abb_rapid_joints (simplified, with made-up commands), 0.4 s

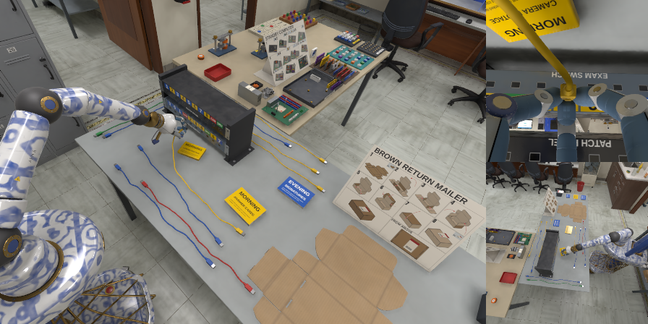R joints -61 60 -28 80 -8 4 -19, 629 435 114, 67 23 -71, 3 94 33, 5, tips 0 -13 144, 12 8 145, -4 2 145. Torso joints 588. Base. Camera 411 -432 944, 35 54 -77, 88 -46 8
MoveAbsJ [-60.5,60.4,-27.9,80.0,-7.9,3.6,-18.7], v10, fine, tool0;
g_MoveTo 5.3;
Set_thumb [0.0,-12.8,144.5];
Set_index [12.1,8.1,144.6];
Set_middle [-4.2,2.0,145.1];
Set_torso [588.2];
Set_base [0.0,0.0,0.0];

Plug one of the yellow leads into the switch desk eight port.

MoveAbsJ [-57.3,65.4,-26.6,71.3,-8.0,6.0,-18.6], v100, fine, tool0;
g_MoveTo 0.0;
Set_thumb [0.5,-0.9,138.1];
Set_index [-0.8,-3.9,135.8];
Set_middle [7.8,-4.9,136.1];
